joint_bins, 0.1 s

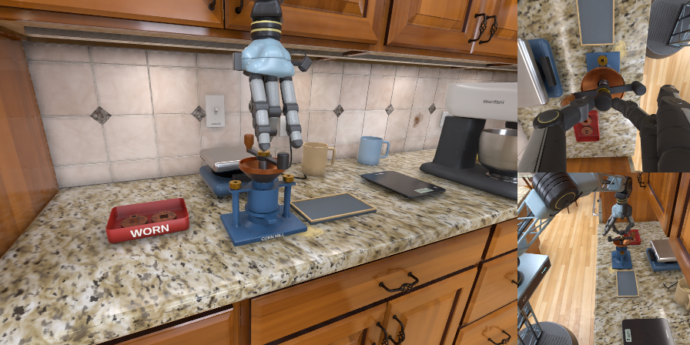R joints 0 42 65 94 -40 71 -115, 565 454 1146, 0 0 -100, -99 -13 0, 25, tips 0 -26 175, 30 103 173, 0 22 177, -30 98 175. Torso joints 544. Camera 24 553 1234, 94 -15 -31, -16 -99 2

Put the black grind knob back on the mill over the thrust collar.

129 128 128 130 127 125 129 18 128 128 128 128 128 128 128 128 128 128 128 128 128
